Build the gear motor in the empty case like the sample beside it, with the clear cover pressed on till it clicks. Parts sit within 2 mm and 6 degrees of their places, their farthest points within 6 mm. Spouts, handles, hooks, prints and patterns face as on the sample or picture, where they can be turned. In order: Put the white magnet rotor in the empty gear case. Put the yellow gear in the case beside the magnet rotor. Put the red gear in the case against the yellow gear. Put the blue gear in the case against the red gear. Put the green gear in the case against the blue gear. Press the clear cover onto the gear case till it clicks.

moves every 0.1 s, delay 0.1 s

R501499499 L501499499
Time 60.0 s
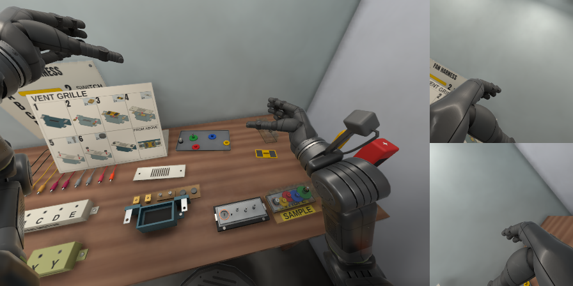C545 R528552330424508564564493577096t515488623i521606624m504606625r487607622l472604602e579619256 L443511330551528581575532442096t515512623i521394624m504394625r487393622l472396602e384561290 E510535

E509500
E533500
E566500
E600500
E623500
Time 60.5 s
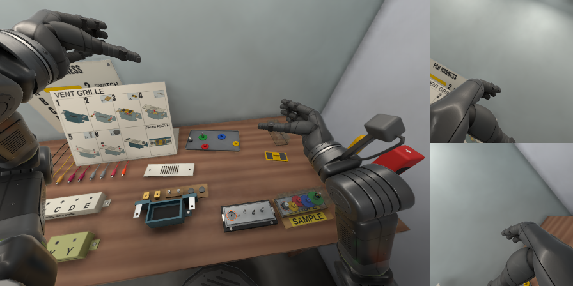C545 R539552326431509572572493569096t515488623i521606624m504606625r487607622l472604602e582619247 L455511335560528575568532434096t515512623i521394624m504394625r487393622l472396602e391561302 E516535

E633500
E626500
E604500
E569500
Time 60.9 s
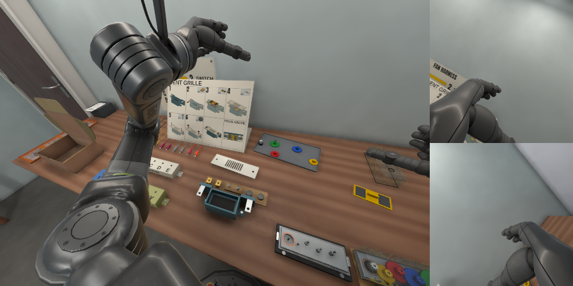C542 R583552292477509597597493524096t515488623i521606624m504606625r487607622l472604602e580620202 L515512343589528535526532409096t515512623i521394624m504394625r487393622l472396602e443562345 E546535

hold
hold
hold
hold
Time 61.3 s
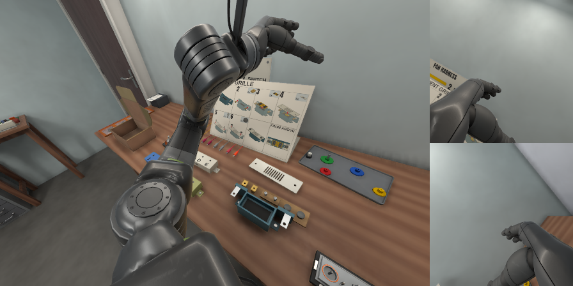C540 R596553271500509600600493501096t515488623i521606624m504606625r487607622l472604602e572620184 L541513336595528513504532405096t515512623i521394624m504394625r487393622l472396602e472563355 E560535

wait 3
E492501
E473503
E445506
E415509
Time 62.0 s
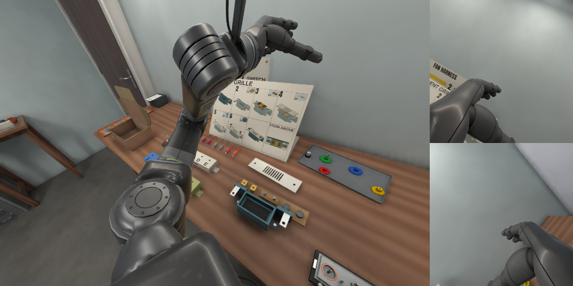C541 R595553273497509600600493503096t515488623i521606624m504606625r487607622l472604602e573620186 L538513337595528516506532405096t515512623i521394624m504394625r487393622l472396602e468563354 E558536

E387513
E363516
E344518
E333519
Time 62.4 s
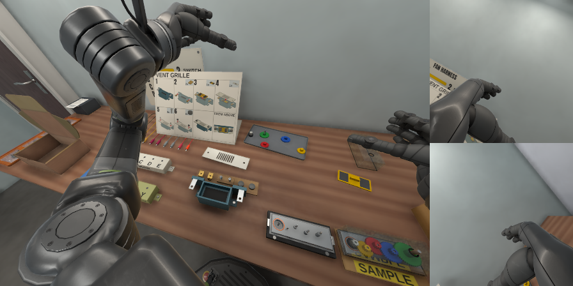C546 R568551309457509590590493544096t515488623i521606624m504606625r487607622l472604602e584618221 L490511344580528553545532416096t515512623i521394624m504394625r487393622l472396602e419561332 E534538

E329519
L501498498 E333519
E344517
E362515
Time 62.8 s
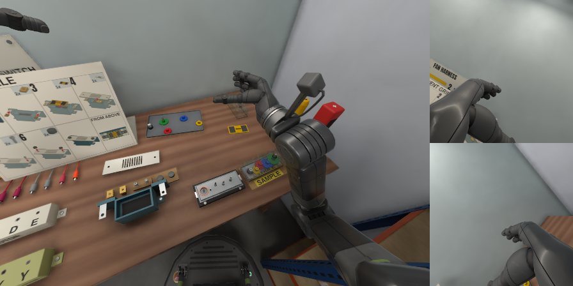C553 R498549336409509540539493592096t515488623i521606624m504606625r487607622l472604602e568616280 L416509312526528592588532466096t515512623i521394624m504394625r487393622l472396602e371559257 E493543

E386513
E415510
E447506
hold
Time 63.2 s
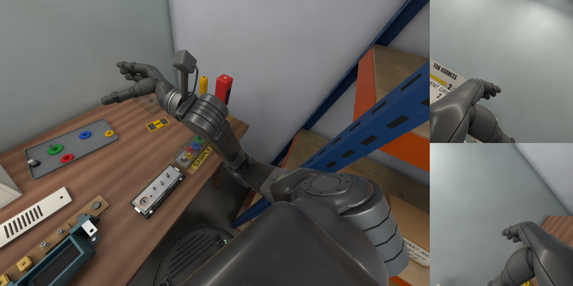C554 R441549321401509486485493599096t515488623i521606624m504606625r487607622l472604602e530616310 L385508257473528592593532518096t515512623i521394624m504394625r487393622l472396602e375558186 E461547

hold
hold
hold
hold
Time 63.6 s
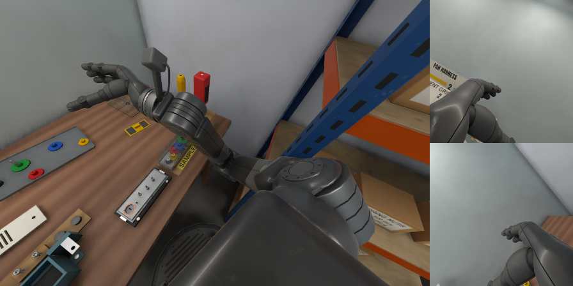C554 R435549317402509480479493597096t515488623i521606624m504606625r487607622l472604602e525616312 L383508250468528590592532523096t515512623i521394624m504394625r487393622l472396602e378558179 E458547

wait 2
B496505500
B489515500
B479528500
B471538500
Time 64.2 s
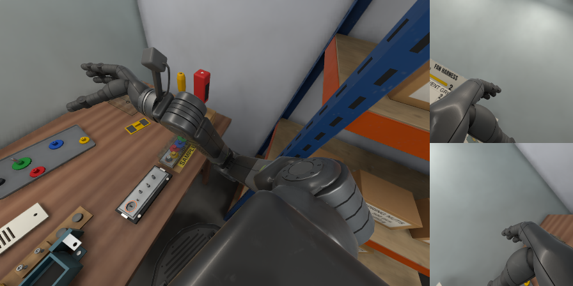C554 R436549317402508480479493598096t515488623i521606624m504606625r487607622l472604602e525616311 L383508250468528590592532523096t515512623i521394624m504394625r487393622l472396602e378558178 E458547

B466544501
B465546501
B466545500
B471538500
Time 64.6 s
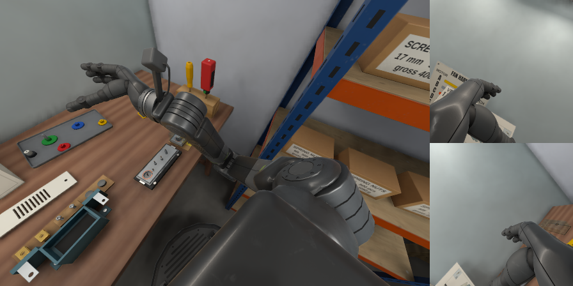C554 R436548317402509480479492597096t515488623i521606624m504606625r487607622l472604602e526616315 L383508250467527591592532523096t515512623i521394624m504394625r487393622l472396602e379558182 E458547

B478530500
B487518500
hold
hold
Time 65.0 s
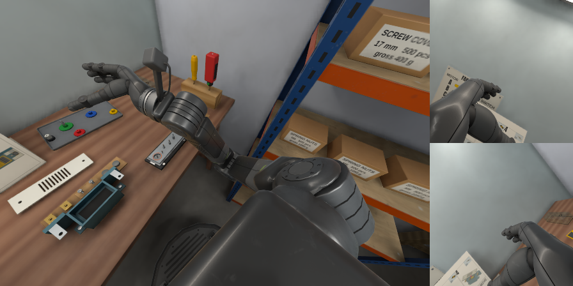C554 R436548318402509480479492597096t515488623i521606624m504606625r487607622l472604602e526616314 L384508251468527591592532523096t515512623i521394624m504394625r487393622l472396602e378558181 E458547

hold
hold
hold
hold
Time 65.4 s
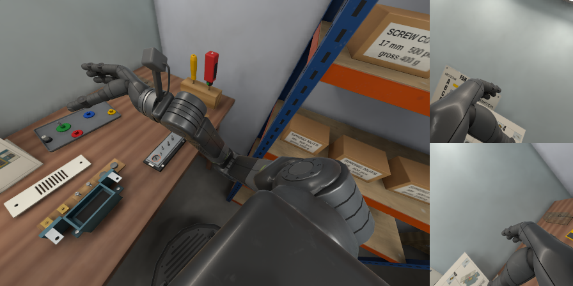C554 R435549317402509480479493597096t515488623i521606624m504606625r487607622l472604602e525616311 L383508250468528590592532523096t515512623i521394624m504394625r487393622l472396602e378558178 E458547

hold
hold
hold
R502496500e496500494 L502495499
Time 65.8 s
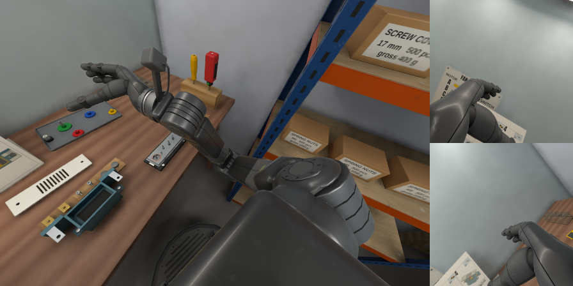C554 R435549317402509480479493597096t515488623i521606624m504606625r487607622l472604602e525616312 L383508250468528590592532523096t515512623i521394624m504394625r487393622l472396602e378558179 E458547

R502489498e492497486 L503489498e501497509
R502481498e491491479 L503481497501500501500e503494513
R503476499501500501500e492484477 L504476499e505490514
R503471500e490479479 L503471499e505483513
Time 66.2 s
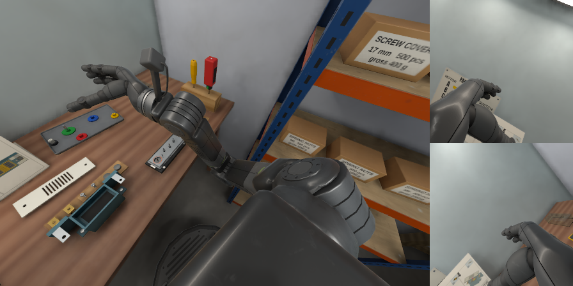C553 R434548319403508479479493597096t515488623i521606624m504606625r487607622l472604602e521619309 L382508251467527591592532523096t515512623i521394624m504394625r487393622l472396602e377561183 E458547

R502471500e490477482 L502470500e505481514
R501473500e493476485 L502473500e506482510
R501477500e497477486 L501476501e506484506
R501478500e498478487 L501477501e506484505
